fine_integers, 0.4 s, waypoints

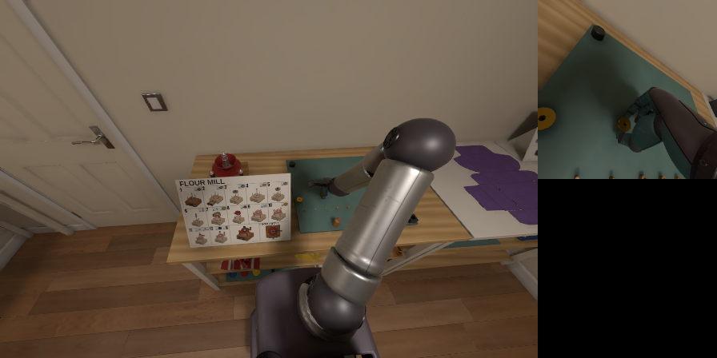R 522 -162 30, 0 0 -100, 97 -24 0, 14, tips 15 26 124, 15 65 125, 7 44 74, -10 40 66, -22 39 59. Base. Camera 19 147 759, 65 -5 -76, -8 -100 0
52220,-16240,2970,24764,19295,11,1361,1523,2570,12425,1520,6486,12524,658,4375,7387,-976,4031,6572,-2172,3890,5911,0,0,0

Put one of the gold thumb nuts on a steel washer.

52215,-16248,3474,24750,19286,-1,0,1620,3856,12110,1729,5436,12264,664,4387,6846,-973,4037,6036,-2060,4006,5581,4,-6,-2
